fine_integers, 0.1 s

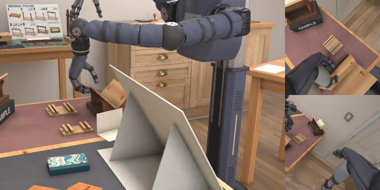R 481 -291 334, 0 0 -100, 100 0 0, 96, tips 15 -12 123, 21 106 124, 4 106 125, -13 107 122, -28 104 102. L 604 72 121, -64 0 -77, -74 25 62, 27, tips 15 -26 124, 21 -68 125, 4 -68 125, -13 -68 121, -27 -71 109. Base. Camera 1067 1366 510, -44 -84 -30, -89 46 2
48115,-29111,33396,22195,22220,2,9600,1495,-1202,12307,2111,10563,12425,395,10632,12533,-1254,10667,12163,-2815,10435,10223,60404,7159,12133,15504,-20015,-5623,2691,1527,-2595,12402,2075,-6806,12508,383,-6766,12505,-1294,-6822,12114,-2711,-7053,10931,0,0,0

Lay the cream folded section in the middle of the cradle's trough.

48095,-29085,33413,22193,22219,3,9600,1492,-1200,12307,2113,10562,12425,393,10631,12533,-1256,10665,12164,-2816,10434,10224,61012,8047,13702,16537,-19437,-5522,2677,1505,-2628,12375,2144,-6898,12584,381,-6739,12508,-1296,-6802,12108,-2707,-7046,10933,-13,0,1
